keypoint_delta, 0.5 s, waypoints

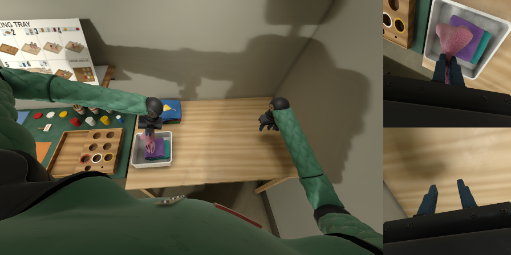R 449 765 495, 7 100 1, -99 7 -12, 39. L -232 680 410, -32 95 -5, 94 32 14, 8. Base. Camera 1679, 0 84 55, 100 0 0

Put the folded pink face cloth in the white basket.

R501500500499500499499499499 L458528495469490497479487500 B500500500
